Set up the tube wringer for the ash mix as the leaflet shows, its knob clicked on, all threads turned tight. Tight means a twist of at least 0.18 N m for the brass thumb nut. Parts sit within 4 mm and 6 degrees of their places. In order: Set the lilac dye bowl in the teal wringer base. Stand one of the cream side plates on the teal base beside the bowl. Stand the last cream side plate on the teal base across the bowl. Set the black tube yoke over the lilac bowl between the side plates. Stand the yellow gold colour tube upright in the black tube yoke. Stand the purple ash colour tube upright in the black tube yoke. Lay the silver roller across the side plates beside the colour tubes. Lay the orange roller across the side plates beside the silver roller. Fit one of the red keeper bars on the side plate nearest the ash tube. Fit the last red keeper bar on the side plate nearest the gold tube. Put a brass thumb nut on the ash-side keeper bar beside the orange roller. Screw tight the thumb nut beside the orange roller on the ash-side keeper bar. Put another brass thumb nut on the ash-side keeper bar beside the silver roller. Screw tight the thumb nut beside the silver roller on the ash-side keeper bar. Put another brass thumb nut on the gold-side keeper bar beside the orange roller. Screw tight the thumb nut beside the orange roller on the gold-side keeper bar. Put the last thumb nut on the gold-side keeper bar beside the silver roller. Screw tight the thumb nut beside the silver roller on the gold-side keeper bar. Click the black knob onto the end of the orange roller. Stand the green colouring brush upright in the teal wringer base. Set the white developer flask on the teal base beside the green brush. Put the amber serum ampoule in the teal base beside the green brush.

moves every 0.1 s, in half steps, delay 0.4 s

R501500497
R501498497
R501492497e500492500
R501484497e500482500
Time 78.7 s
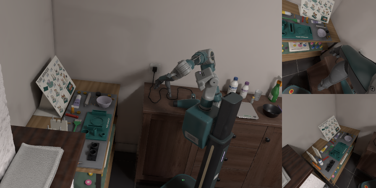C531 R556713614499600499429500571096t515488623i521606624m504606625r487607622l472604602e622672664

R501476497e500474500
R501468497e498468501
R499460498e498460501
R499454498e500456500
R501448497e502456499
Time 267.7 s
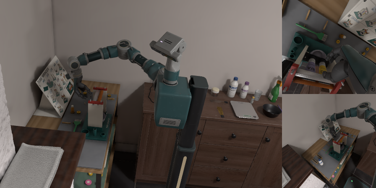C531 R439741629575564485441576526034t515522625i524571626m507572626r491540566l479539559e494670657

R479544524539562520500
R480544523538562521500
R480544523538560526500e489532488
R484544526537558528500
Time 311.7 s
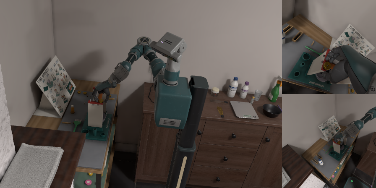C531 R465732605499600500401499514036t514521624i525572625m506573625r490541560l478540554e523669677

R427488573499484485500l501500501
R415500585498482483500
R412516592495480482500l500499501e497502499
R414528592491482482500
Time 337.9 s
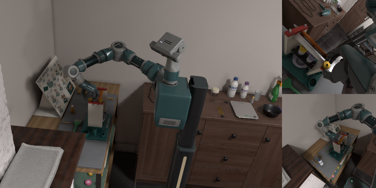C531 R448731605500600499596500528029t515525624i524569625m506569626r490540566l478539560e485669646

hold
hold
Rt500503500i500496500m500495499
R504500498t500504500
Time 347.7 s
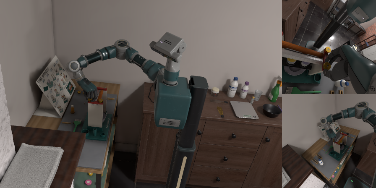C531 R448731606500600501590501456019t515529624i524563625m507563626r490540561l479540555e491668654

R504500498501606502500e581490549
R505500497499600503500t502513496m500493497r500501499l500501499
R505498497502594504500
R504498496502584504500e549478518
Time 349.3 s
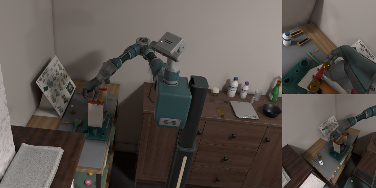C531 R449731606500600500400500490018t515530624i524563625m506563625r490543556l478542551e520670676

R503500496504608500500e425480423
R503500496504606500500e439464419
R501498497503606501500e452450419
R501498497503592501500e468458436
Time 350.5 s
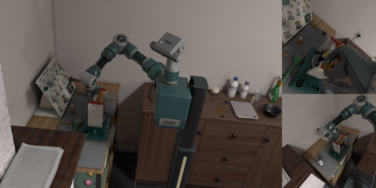C531 R448732605500600500511500599018t514530624i524563625m506563626r490543556l478542551e487656643

R504498496500464500500t500498500i500501500m500502500
R505500497500442500500t500498500i500502500m500503500
R504500498500422500500t500496500i500504500m500504500e533490539
R502498499500410500500t500497500
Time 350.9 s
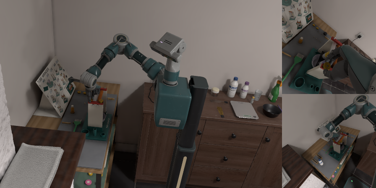C531 R449732605500600500508500600020t515529624i524564626m506564626r490543556l478542551e487656644

R504498498499406498500
R504498498499406498500e564508569
R504500500500406500500
R504498498500406500500m500501500r500499502l500499501e578546579
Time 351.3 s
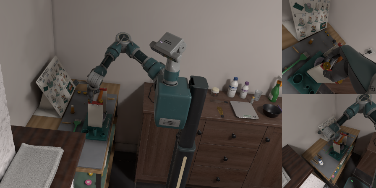C531 R449732605500600500469500595026t514526624i524567626m506567626r490543556l478542551e492655649

R502500499499406498500r500498504l501498502
R501500502499406498500l500499503
R502498499500406500500m500500499r500499504l500499503e574528545
R502498499498432501500r500499504
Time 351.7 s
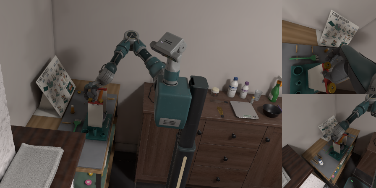C531 R449731605500600500416500554029t514524624i524569626m506569626r490543556l478542551e504656662

R499498498498470501500i499500500r500499504l500500502
Rr500500504
Rr500500502l500500502
Rr500500502
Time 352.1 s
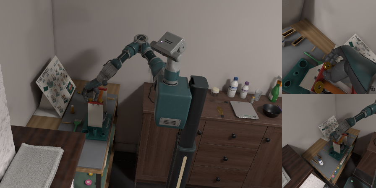C531 R449731605500600501401500489030t514524624i524569626m506569626r490541560l478540554e520664674

Rl500500502
Rl501499503
R504500500
hold
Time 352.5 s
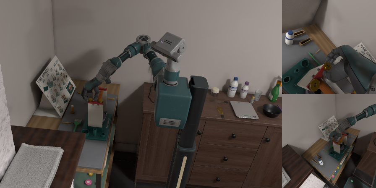C531 R449731605500600500403500476030t514524624i523569626m506569625r490540565l478540557e522665676

hold
hold
Rt501504500i500496500m500497500
R501498497500502500500t501505500i500494500m500495500
Rt500505500i500494500e503514505
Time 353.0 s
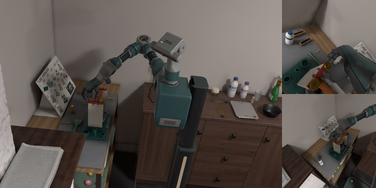C531 R449731606500600500403500476030t514524624i523569626m506569625r490540566l479539560e523666676

R502498499500502500500t500504500i500494500m500498500
R503500501500504500500t500499500i500498500
R504498498500508500500t501513496i499493497m500493497r500500499l500500499
R503500496500510500500t503526490i498487495m500487495r500500497l500500497
R503500496500512500500t503527490i498486495m500487495l501500497
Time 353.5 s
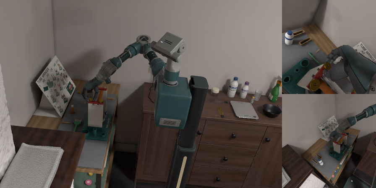C531 R449731606500600500403500477022t515528624i524565626m506566625r490540566l479539560e523667676

R503498496501520502500t503523491i498488496r500500497
R503498496501528502500m499487495r500500497l501501497
R503498496502532499500t503524491i498488496m499486494
R501498497502532499500t504525490i498487495m499485493r499500497l500500498
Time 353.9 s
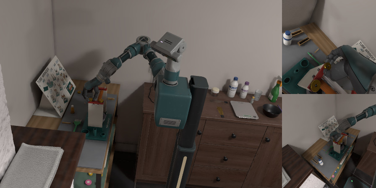C531 R449731606500600500402500481017t515531624i524562625m506565625r491540565l479539558e522667676

R503498496500532500500t505529488i497486495m500483493r499500497l500500498
R504498498501534502500t506532485i497485494m499481491l500500498
R504498498501534502500r500501498l500501498
R503498496500532500500m499481491r500501498
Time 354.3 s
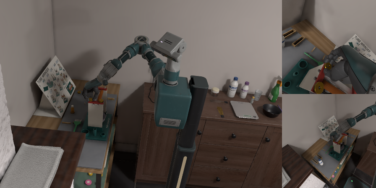C531 R449731606500600500400500499016t514532623i524561625m506565625r491540561l479540555e519666674

R501498497500524500500l500501499
R502498499502516499500
R504498498502512499500t508531486m500480491r500502499l500501499e492488493
R503498496500496500500
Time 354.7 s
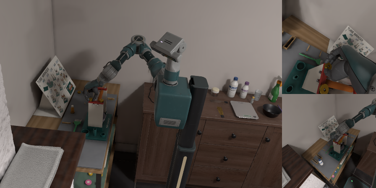C531 R449731606499600500402499520015t513532623i524560625m505565625r490540558l479540553e513665671

hold
hold
hold
hold
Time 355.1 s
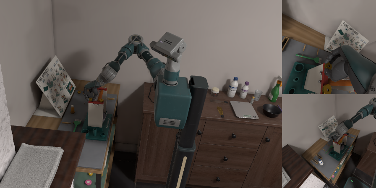C531 R449731606500600501407500536015t513533623i524559624m506566625r490541557l478541551e510663668

Rt504519494i498492498m499488496
Rt500502500i500499500m500499500
Rt500499500i500501500m500501500
Rt500499499i500501499m500501499
Rt500498499i500502499m500501499
Rt500498500i500502500m500502500
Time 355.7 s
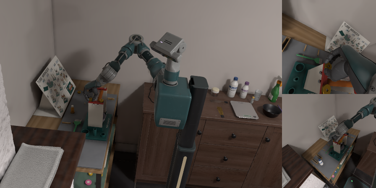C531 R449731606500600500405499532015t514532623i524560625m506566625r490542556l478542551e510663669

Rt501493501i500508501m500506500r500498502l500499501
Ri499509501m500506500r500498506l501498505
Rm500503500l500499504
Ri499502500m500498500l500499503
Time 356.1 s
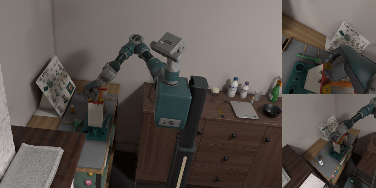C531 R449731606500600500405499532020t514530623i525562625m506569625r490542556l478542551e510663669

R501496497m500496500r500500502l500500502
R501488497i500499500m500497500r500500502
R502478499r500500502l500500502
R502470499r500500502
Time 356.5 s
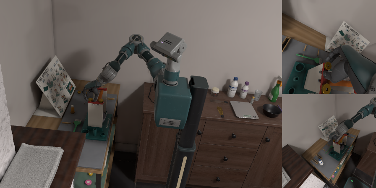C531 R449731606500600500405500532034t514524624i524571626m506574625r490540561l478540555e510663669

R504474498r500500502l500500502
R503486496r500500502
Rl501500501
Rl501499501
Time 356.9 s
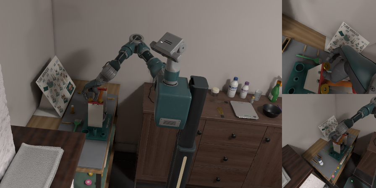C531 R449729606500600500405500532033t514523624i524571625m506571625r490540563l478540557e511663669

hold
hold
hold
R501498497
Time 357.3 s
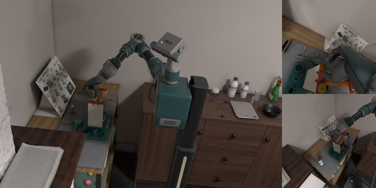C531 R449726606500600500405499532033t514523624i524571625m506571625r490540566l478540559e512662669

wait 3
R501512497
R501522497
R502526499
R504522498
R504514498
R503504496
hold
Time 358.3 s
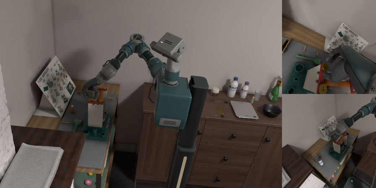C531 R449728605500600500405500532033t514523624i524571625m506571625r490540566l479539560e511663669

hold
Rt501502500i500497500m500497500
R502498499499502498500t501504500i500495500m500495500
Ri500495500m500495500
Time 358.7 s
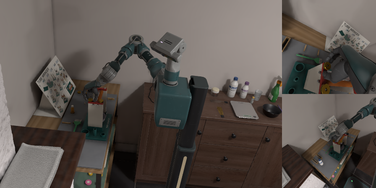C531 R449731606500600500405500532033t514523624i524571625m506571625r490540566l479539560e510664669

R502498499500504500500t500504500i500494500m500495500
R501498497501504502500t500504500i500494500m500494500
R503498496501506502500i500499500m500497500
R503500496500508500500t500499500i500498499
R503500496500512500500t501513496i499492497m500493496r500500499l500500499
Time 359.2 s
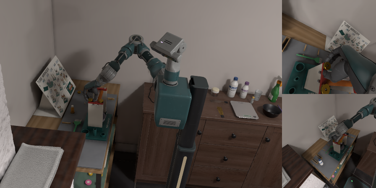C531 R449731606501600500406501533025t515526624i524566626m506567626r490540566l479539560e510664669

R504498498500512500500t503525491i498485495m499486493r500500497l500500497
R503498496500514500500l501500497
R503498496500514500500t503524491i497487496r500500497
R503498496500514500500t504525491m500487495r500500497l501501497
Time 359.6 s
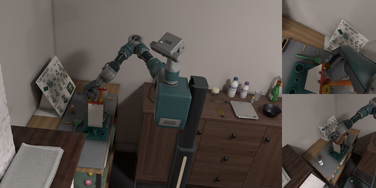C531 R449731606500600500407500537021t515528624i524564626m506564626r490540566l479539560e509664668

R502498499500514500500t505527490i497486495m500486494r500500497
R504498498500514500500t506530488i497484494m500484493r500500497l500500498
R503498496500510500500t507533485i497483493m499482491r500500497l500500498
R503498496500506500500l500500498
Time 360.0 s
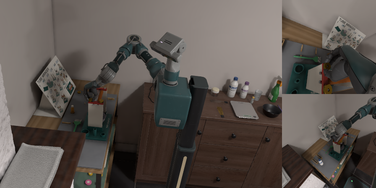C531 R449731605500600500411500546017t514530624i525561625m505563625r490540563l479539557e507663666

R502498499500504500500r500501498l500501498
R504498498500506500500
hold
R503498496502506499500t509532485i496483493r499501499l500501499
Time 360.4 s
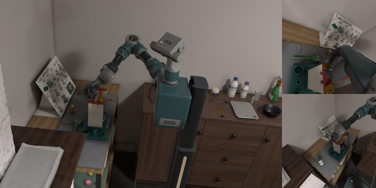C531 R449731605500600499416500554016t513531624i524561625m506563625r491540559l479540554e505663665

hold
R501498497500506500500
Rt510532485r500501499l500501500
R504498498500506500500
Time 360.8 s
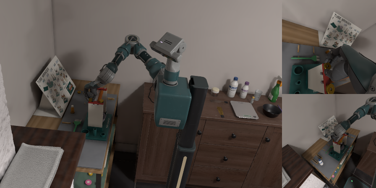C531 R449731605500600499417500556015t512531623i525561625m504563625r491541557l479540552e504663664

R504498498500506500500
R503498496500506500500
R501498497500506500500
R502498499500506500500
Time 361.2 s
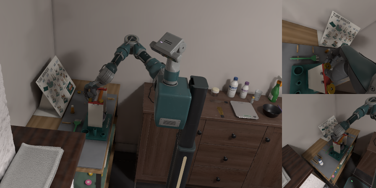C531 R449731605500600499419500559016t512531623i525561625m504563625r490542557l478542551e503663664

R504498498500498500500
hold
hold
hold
